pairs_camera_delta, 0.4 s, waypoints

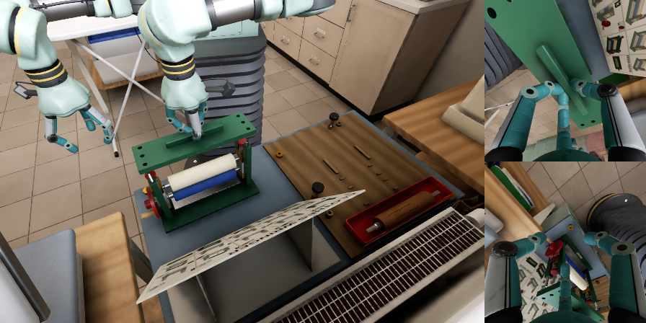R -358 -58 579, 2 65 76, 63 -60 50, 67, tips 0 -42 147, 36 20 146, -36 21 147. L -113 -68 572, 2 66 75, 44 67 -60, 7, tips 0 16 145, 5 -7 142, -5 -7 142. Base. Camera 1369, -2 -66 -75

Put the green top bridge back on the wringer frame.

R: position x=+0 y=+0 z=+0 grip=+1 thumb thumb_x=+0 thumb_y=-1 thumb_z=+0 index index_x=+0 index_y=+1 index_z=+0 middle middle_x=+0 middle_y=+0 middle_z=+0 | L: position x=-1 y=+8 z=+11 rotation rx=+0.0 ry=+0.1 rz=-0.1 grip=+17 thumb thumb_x=+0 thumb_y=-30 thumb_z=-20 index index_x=-25 index_y=+19 index_z=-26 middle middle_x=+26 middle_y=+19 middle_z=-26 | base forward=+0 left=+0 turn_left=+0.0
